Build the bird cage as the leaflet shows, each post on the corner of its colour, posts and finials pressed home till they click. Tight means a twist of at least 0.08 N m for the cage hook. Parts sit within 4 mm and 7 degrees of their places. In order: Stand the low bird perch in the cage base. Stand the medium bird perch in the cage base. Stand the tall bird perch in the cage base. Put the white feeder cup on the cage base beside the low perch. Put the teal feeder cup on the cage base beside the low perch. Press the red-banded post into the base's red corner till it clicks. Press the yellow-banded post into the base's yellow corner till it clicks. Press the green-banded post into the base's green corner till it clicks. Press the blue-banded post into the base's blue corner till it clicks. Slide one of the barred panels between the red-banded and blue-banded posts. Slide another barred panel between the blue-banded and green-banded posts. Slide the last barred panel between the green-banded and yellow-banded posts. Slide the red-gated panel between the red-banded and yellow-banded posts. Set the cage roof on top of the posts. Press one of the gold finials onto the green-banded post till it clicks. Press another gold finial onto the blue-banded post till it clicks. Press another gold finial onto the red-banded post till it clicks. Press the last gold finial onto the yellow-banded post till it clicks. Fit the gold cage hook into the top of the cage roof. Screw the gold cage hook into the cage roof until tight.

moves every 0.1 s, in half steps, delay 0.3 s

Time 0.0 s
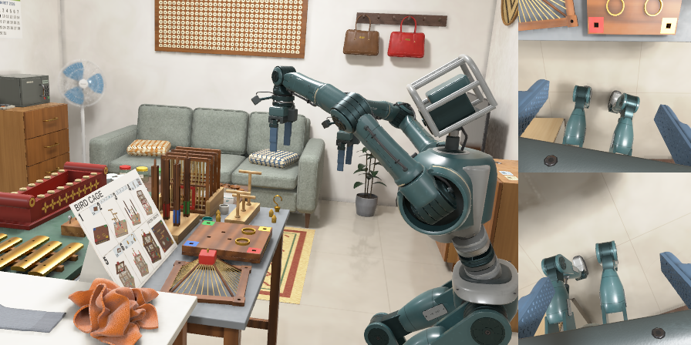C514 R579605693500600500538500592110e637563738 L519581644500600500539500592110e561544584

hold
B503499501
B512497505
B524494510
B535491515
B545489520
B554487524
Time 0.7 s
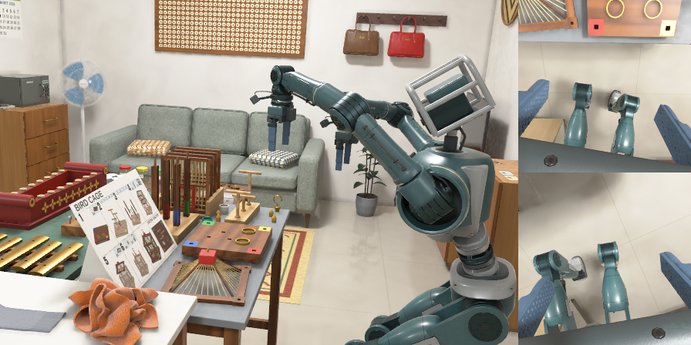C514 R575605695500600501537499593110e631563741 L515581645500600500537500593110e557544586

B560486526
B564485527
B565485528
B564485528
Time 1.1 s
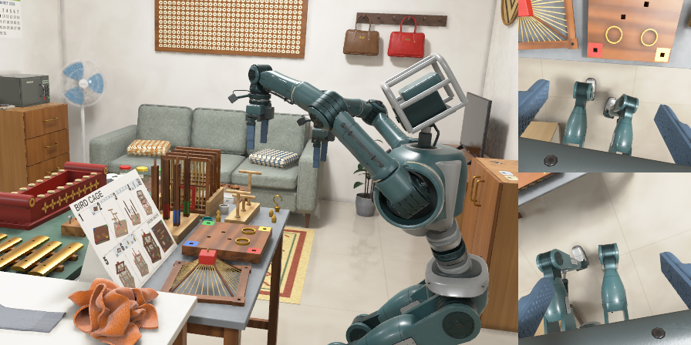C514 R547605704500600500530500595110e605563753 L492581650500600500530500595110e541544593

B560485526
B555486524
B548488521
B538491517
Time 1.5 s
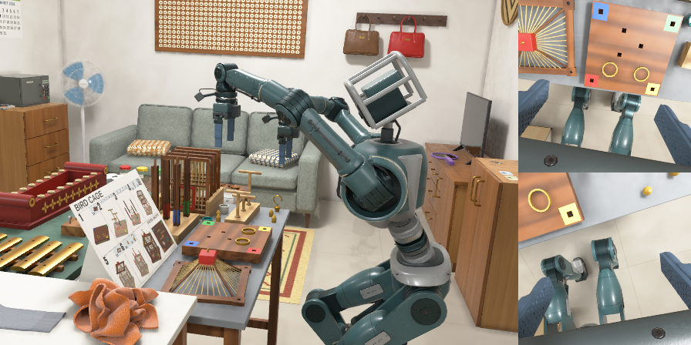C514 R521605711500600500523500597110e571563765 L470581653500600500523500597110e520544600

B527494512
B516496507
hold
hold
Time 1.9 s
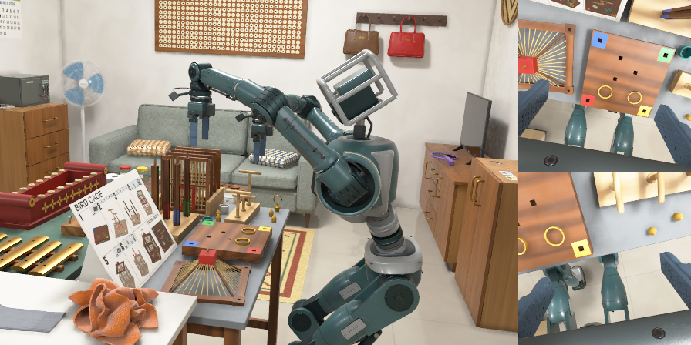C514 R501605714500600500518500598110e549563771 L453581654500600500518500598110e507544604

hold
hold
hold
hold
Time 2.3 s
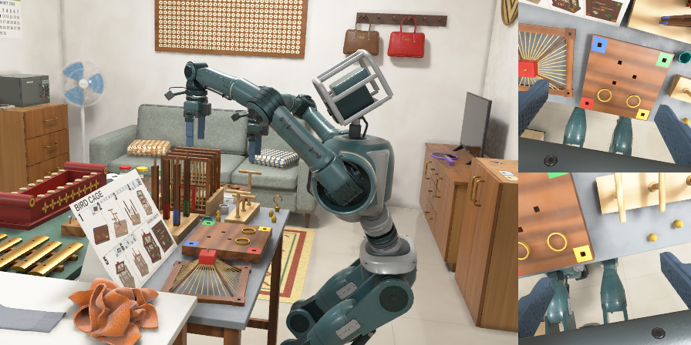C514 R501605714500600500517500598110e547563771 L453581654500600500518500598110e506544604

hold
E496505
E481521
E463540
E456547
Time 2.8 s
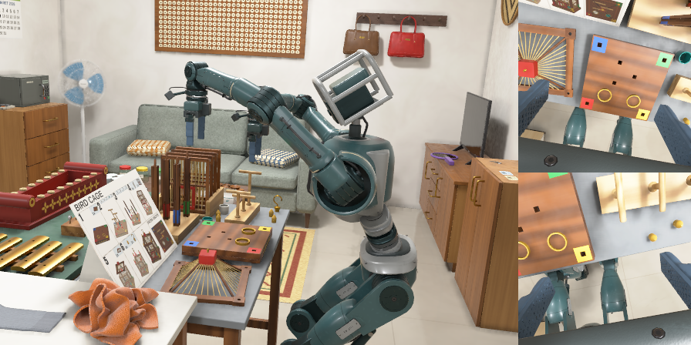C514 R501605715500600500518500598110e547563772 L453581654500600500518500598110e506544604

E466536
hold
hold
hold
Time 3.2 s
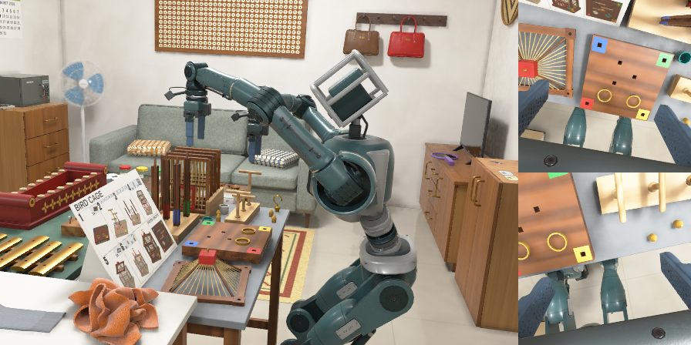C514 R501605715500600500518500598110e547563772 L453581654500600500518500598110e506544604

hold
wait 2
R497500517500500500460 L501500482500496500500
R494500536500500500460 L503500461500492500500
R490504557500502500460 L504500434500486500500
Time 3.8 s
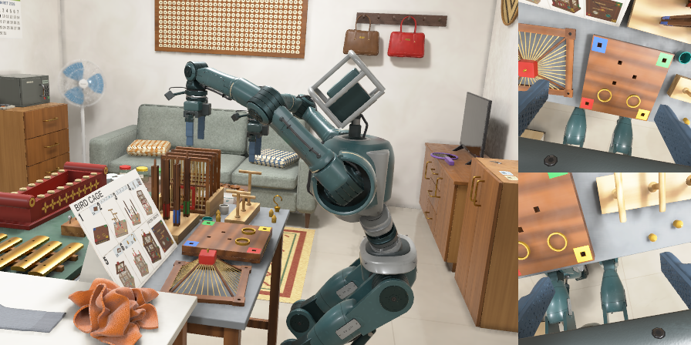C514 R501605715500600500518500598110e547563772 L453581654500600500518500598110e506544604

R489510573500504500460 L507500415500480500500
R486526582500504500460 L508500401500476500500e525486416
R487544584500504500460 L509500393500476500500e530490417
R488566569500502500463 L509502393500476500500e523504414
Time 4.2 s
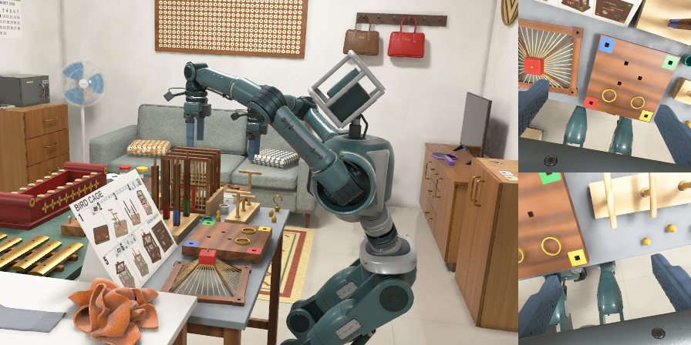C514 R499606726500600500519500598079e552567776 L453581641500600500508500600110e508542592

R491582552500502500500 L507506393500476498500e518518411
R493592538502504500500 L507510393500476498500e521518417
R495596529 L509516393500476498500e522526419
R496590523500502502500 L508520401498476500500e519534423
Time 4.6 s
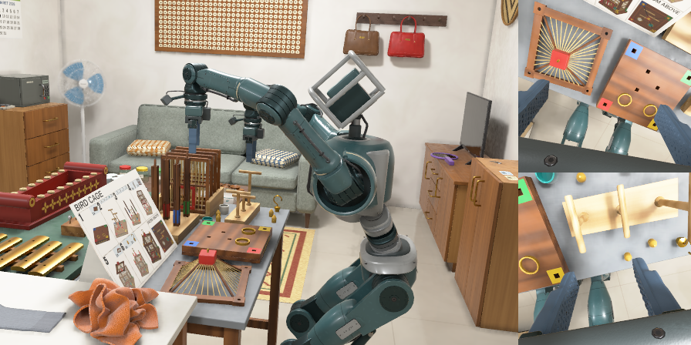C514 R497616739500600500521500598048e558576782 L455581622499600501492499600110e513542574

R497580519500502502500 L506524411498478500500e519532438
R499560514500502500500 L504520434500484500500
R498542511500502500500 L504516455500490500500
R497520507 L502508477
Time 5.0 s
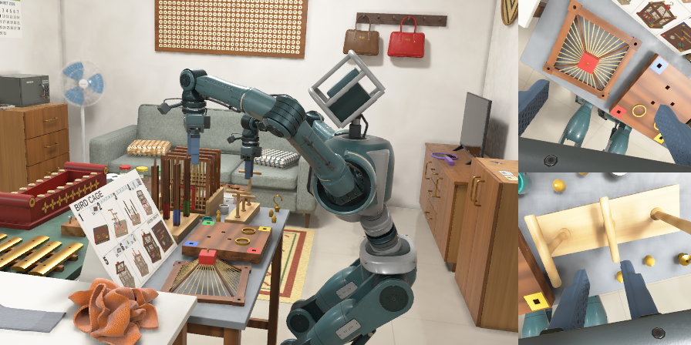C514 R496636745500600500523500597033e560583784 L457585600500600500475499597110e518548558

hold
R500500500
hold
hold
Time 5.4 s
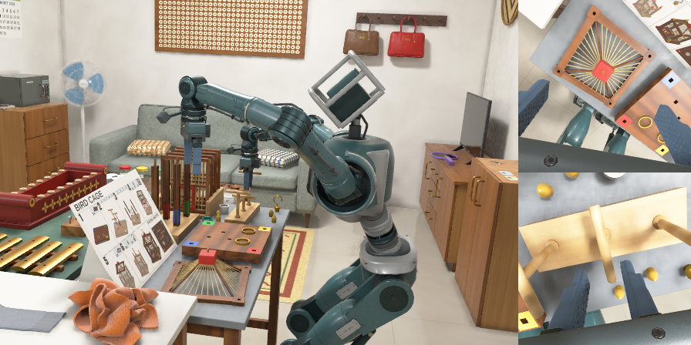C514 R496643747500600501524499597033e560585785 L458588592500600501469499595110e520551554

hold
R494512503
R489524506
R487536506e487504496
R487540504e487504496
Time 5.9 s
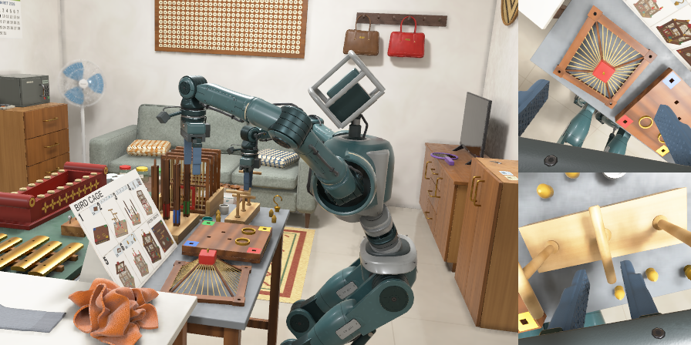C514 R495644747500600501524499597033e560585785 L458588592500600500469500595110e520551554

R491542504e487508496 L500500500500498500500
R494540503
R496534503 L500500500
R500528500
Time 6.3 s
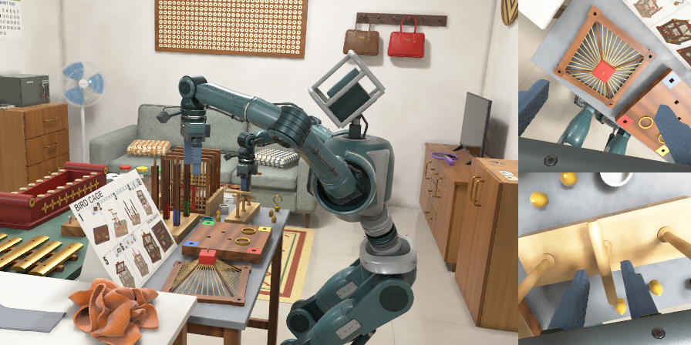C514 R493652749501600501524499597033e557587784 L458588592500600500469500595110e520550554

R500516500
hold
hold
hold
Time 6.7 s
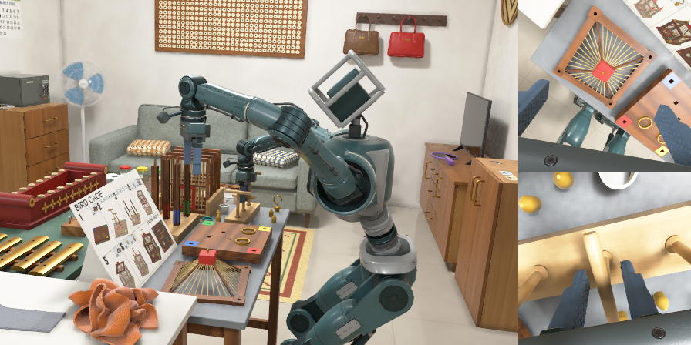C514 R492658749500600501524499597033e556588784 L458588592500600500468500595110e520550554

R500500500500502500466
hold
hold
hold
hold
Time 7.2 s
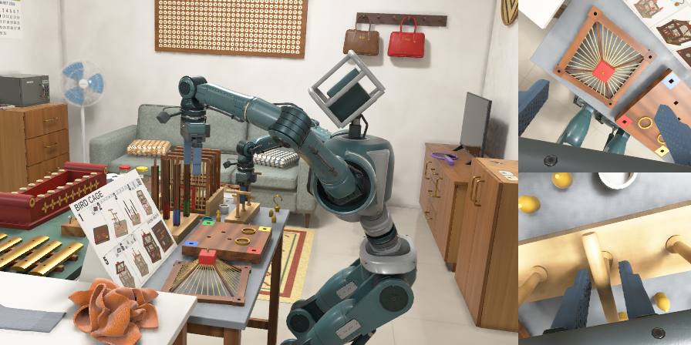C514 R492658749500600501525499597021e556588784 L458588592500600500468500595110e520550554

hold
R500490500
R500472500
R500446500500504500500
R500422500500512500500
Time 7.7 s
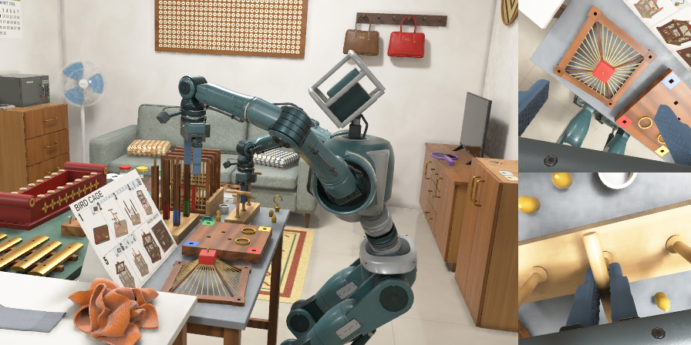C514 R492658749500600501525499597011e556588784 L458588592500600500468500595110e520550554

R498406500500522498500
R498398498500530498500e501462494
R498402490500536500500e496460491
R498412476500538500500e490464488
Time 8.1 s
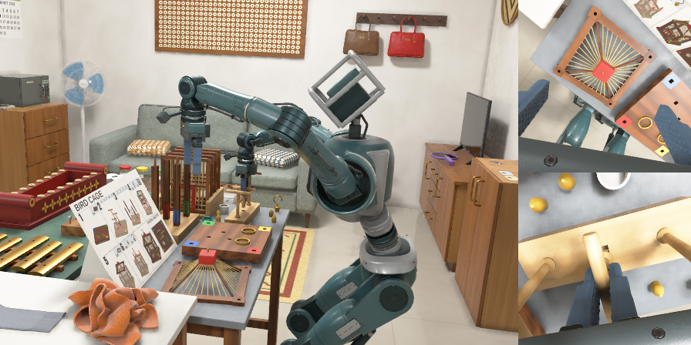C514 R492645749500600500531500595011e558584784 L458588592500600500468500595110e520550554

R494434456500538498500e476466482
R491456437500538498500
R489474417500538500500
R488490403500538500500
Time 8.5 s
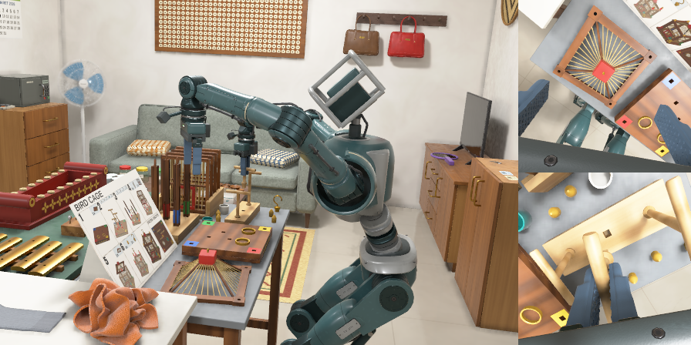C514 R492625745500600500554500584011e556576781 L458588592500600500468500595110e520550554

R487498393500538500500
R487502393500538500500e439468446
R486502391500540500500e443466441
R487502393500540500500e443470435
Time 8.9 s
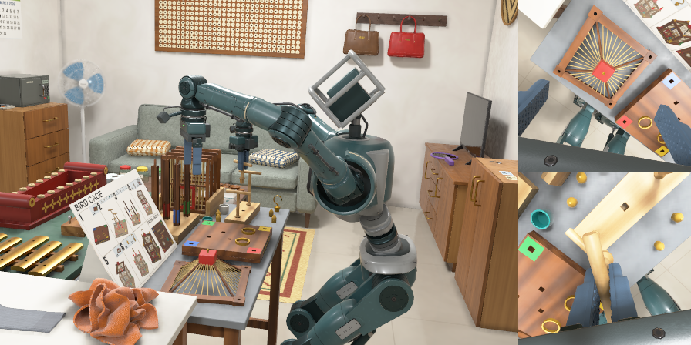C514 R489621727501600501575499566011e544570774 L458588592500600500468500595110e520550554

R487508395500538502500e445476433
R486516401498538502500e449484434
R487530407498538500500
R488544411498538500500
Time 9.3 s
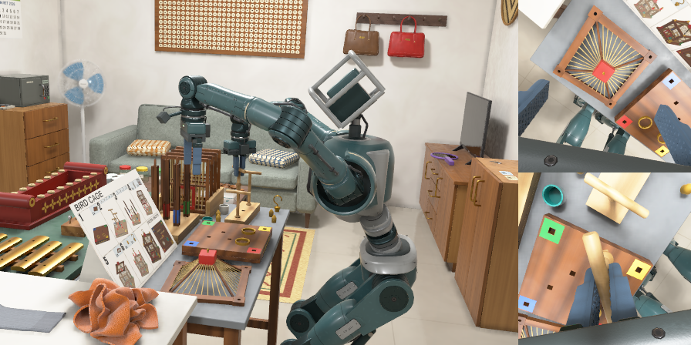C514 R486621704501600501591499542011e532564759 L458588592500600500468500595110e520551554

R489558417500538500500
R490568423500538502500
R491574428500536502500
R490570435498534502500
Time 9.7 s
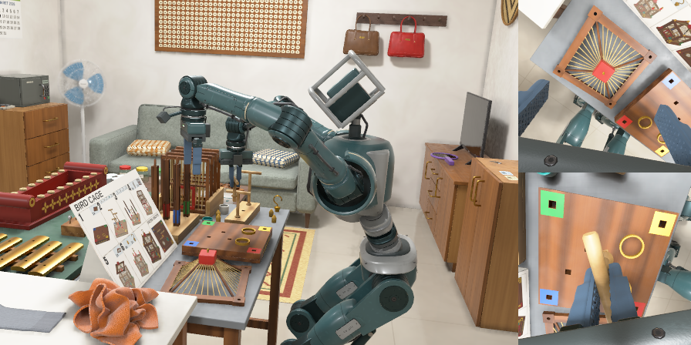C514 R483628684501600501599499516011e521564745 L458588592500600500468500595110e520550554

R492560447498528500500e474518446
R495544460500520500500e482514459
R498526476500514502500e489510475
R498510490e497504492
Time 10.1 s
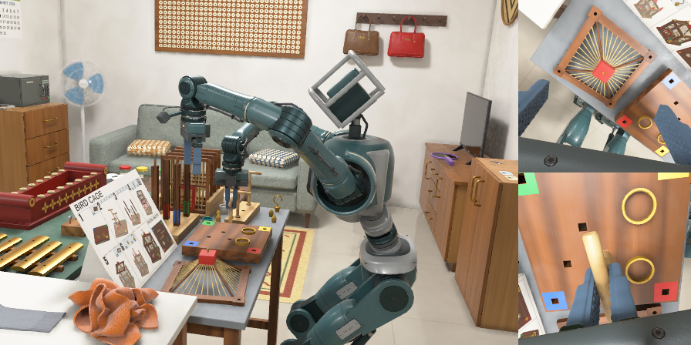C514 R481643669500600501599500490011e514569732 L458588592500600500468500595110e520550554

hold
hold
hold
R500502502
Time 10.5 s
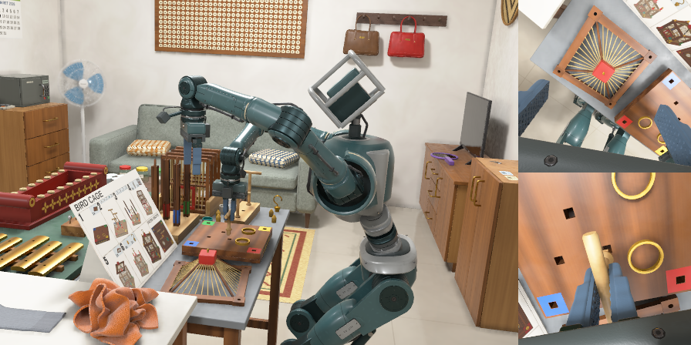C514 R481648665500600501598500482011e512570728 L458588592500600500468500595110e520550554

R502506502500498498500
R504510499
R504512499
R504512499
R502512500
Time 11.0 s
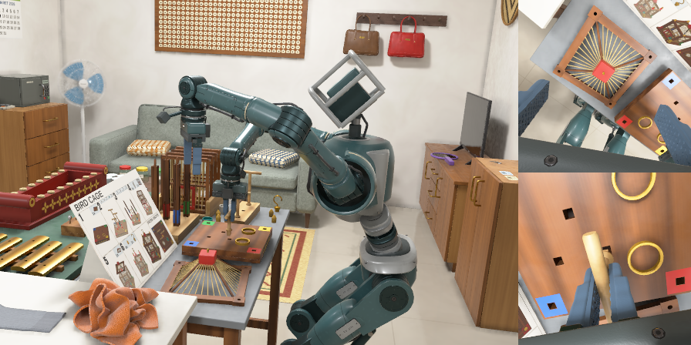C514 R481649665501600500598499482011e512571729 L458588592500600500468500595110e520550554

R500512500
R500512500
R500512500
R500512500
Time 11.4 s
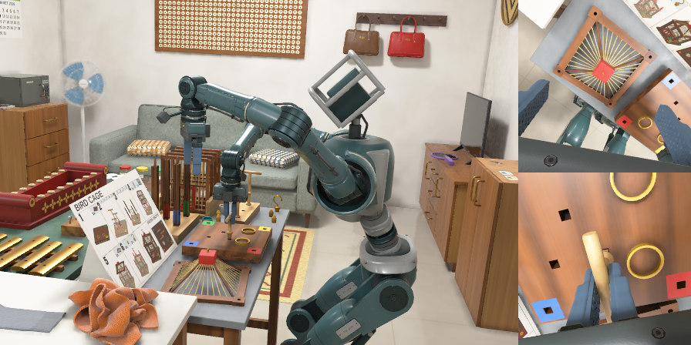C514 R482652665501600501598499482011e511572728 L458588592500600500468500595110e520550554

R500512500
R500512500
R500512500
R500512500
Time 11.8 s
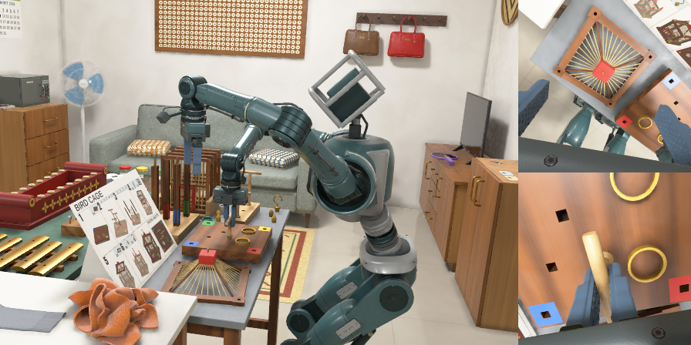C514 R482655664501600500598499482011e511574728 L458588592500600500468500595110e520550554

R500510500
hold
hold
R500502500500498500523
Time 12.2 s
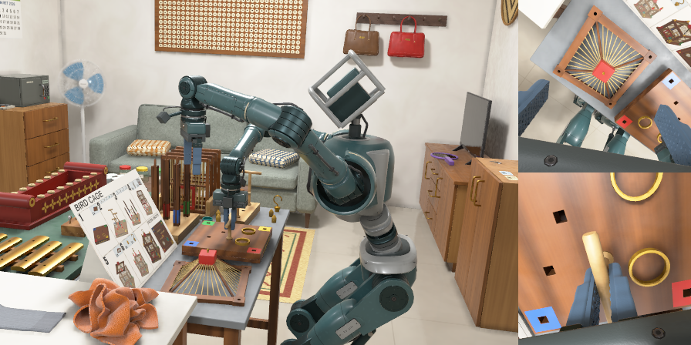C514 R482657664501600500598499482011e511575728 L458588592500600500468500595110e520550554

hold
hold
hold
hold
hold
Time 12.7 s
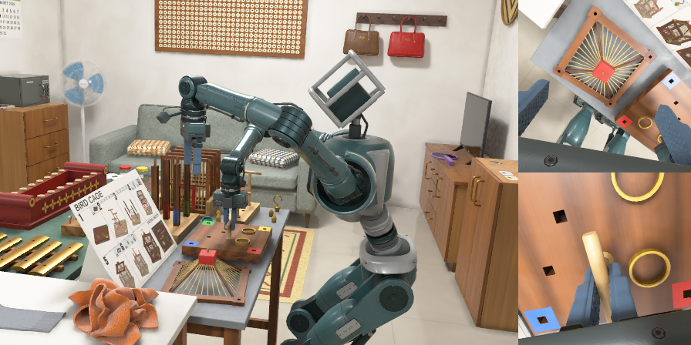C514 R482657664501600500599499483011e511575728 L458588592500600500468500595110e520550554

hold
R500500500
hold
R500484500
R500464500
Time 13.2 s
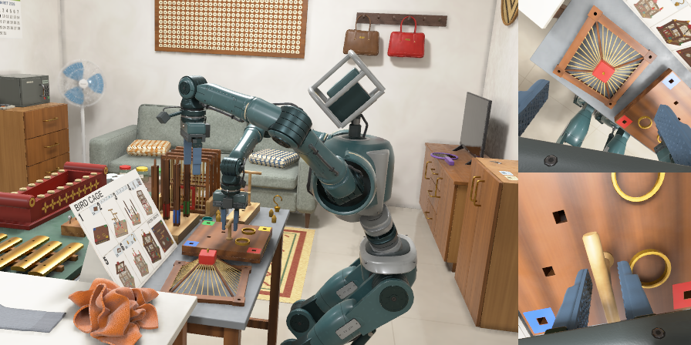C514 R482657664501600501599499483034e510575728 L458588592500600500468500595110e520550554

R501446506500496500500
R500440512500490500500
R503444526500480500500
R505458538500470500500
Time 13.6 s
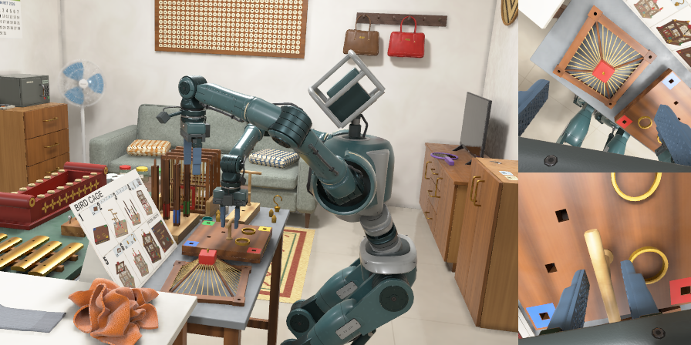C514 R482652665501600500599499484034e512572729 L458588592500600500468500595110e520550554

R507466548500464500500
R507468550500462500500e522488545
R505470550500462500500e524488542
R505474552502460498500
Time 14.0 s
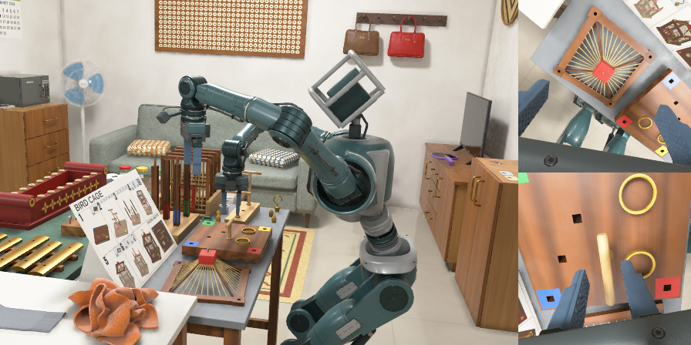C514 R482641671500600500600500501034e516568737 L458588592500600500468500595110e520550554

R508480553502460498500
R508484553500462500500
R508490555500462500500
R506494558500462500500
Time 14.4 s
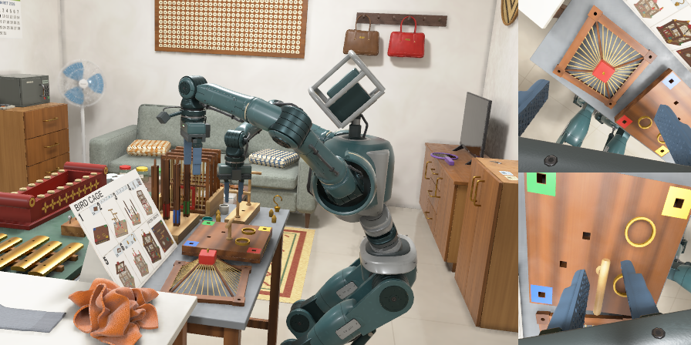C514 R484635682501600501596499529034e521567747 L458588592500600500468500595110e520550554

R507498560500460500500
R509500559500462500500
R508500557502462498500
R506500558502462498500e531508537
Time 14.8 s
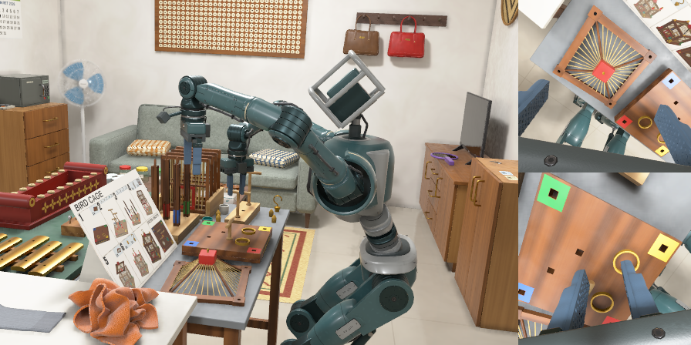C514 R485633694500600500584500554034e527569757 L458588592500600500468500595110e520550554

R507500560500460500500e535508538
R509500559500462500500
R509500559500462500500
R506500558500462500500
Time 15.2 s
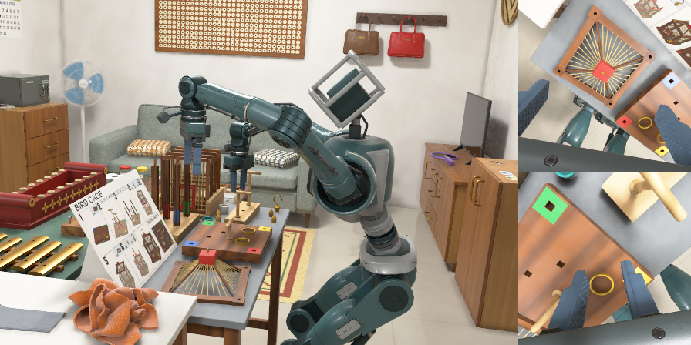C514 R487633706501600501565499576034e534572766 L458588592500600500468500595110e520550554

R506500556500462500500
R507500552500466500500
R506500542502472500500
R503500528502480500500
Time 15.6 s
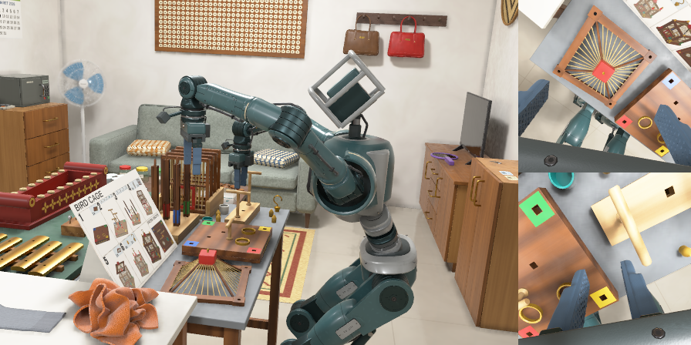C514 R489633719500600500541500591034e541575773 L458588592500600500468500595110e520550554

R501500514500490500500
R501500506
hold
hold
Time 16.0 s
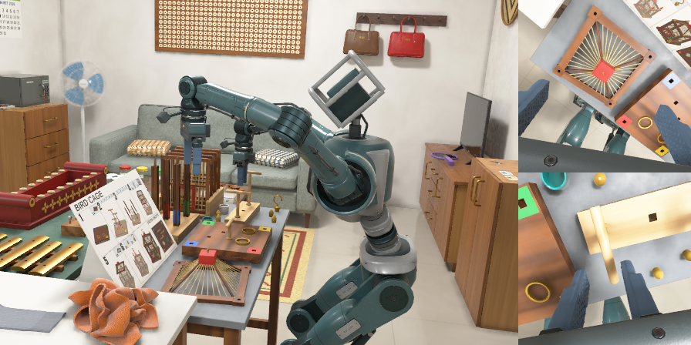C514 R490633727500600501524499597034e546577777 L458588592500600500468500595110e520550554

R492518501
R484536503e489508496
R483550505e487510494
R489552504
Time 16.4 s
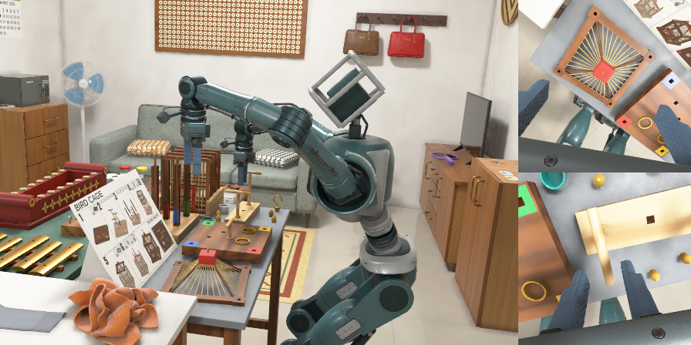C514 R490633727500600500524500597034e545578777 L458588592500600500468500595110e520550554

R494548501
R496540501
R498524500
hold
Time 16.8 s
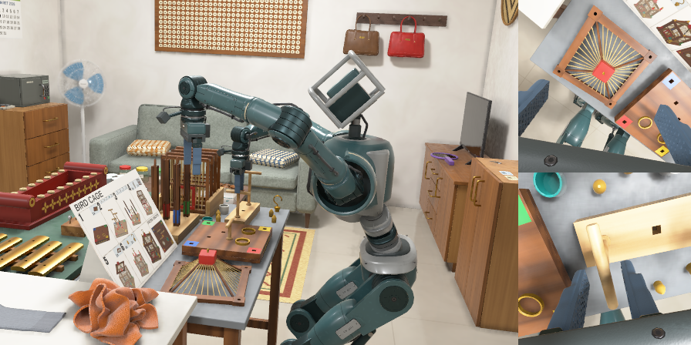C514 R487644728501600501524499597034e543581776 L458588592500600500468500595110e520550554

hold
hold
hold
R500500500500502500466
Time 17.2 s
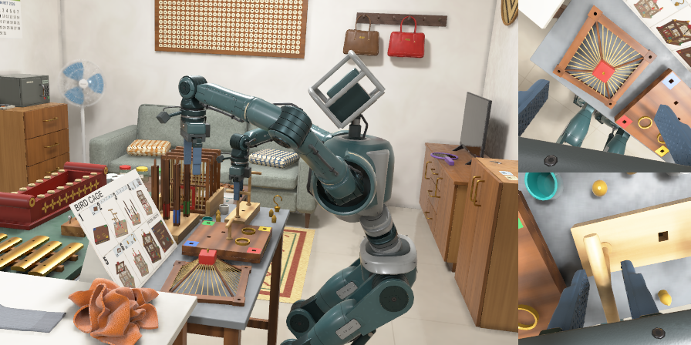C514 R487648728500600501524499597034e543582776 L458588592500600500468500595110e520550554

hold
hold
hold
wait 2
R500496500
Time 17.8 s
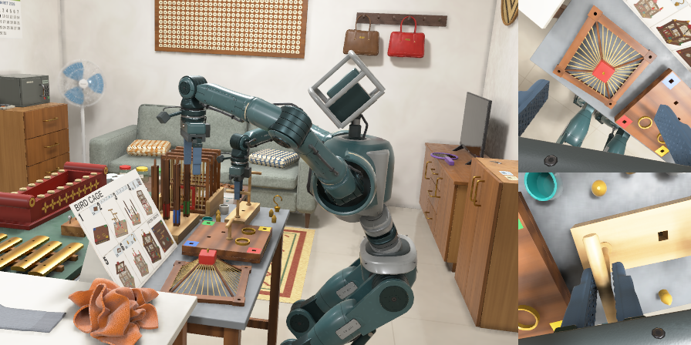C514 R487648728500600501525499597012e543582776 L458588592500600500468500595110e520550554

R500482500
R500464498
R497456486500510500500
R495458474500520500500
R491470463502530500500
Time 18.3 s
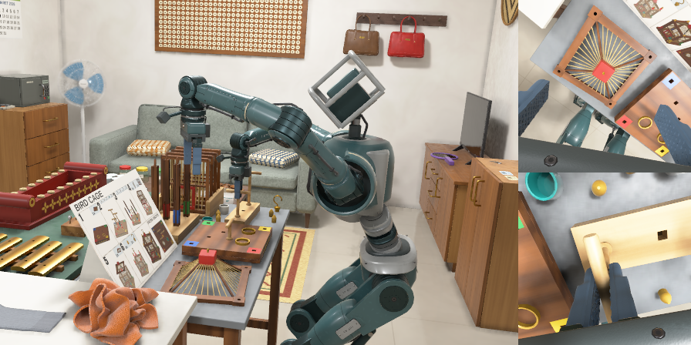C514 R487646728500600501525499597011e543581776 L458588592500600500468500595110e520550554

R490484457500534500500
R489492453500536500500
R487492453500538500500e470482471
R487492453500538500500e472480469
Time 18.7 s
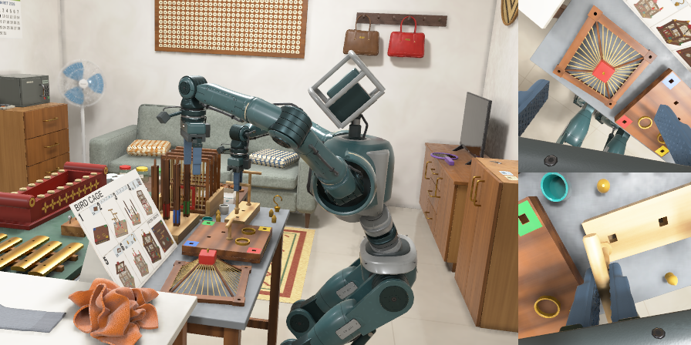C514 R485638722500600501540499592011e539577772 L458588592500600500468500595110e520550554

R489492453498538500500
R489492453498538500500
R489490453500536500500
R489492453500536502500
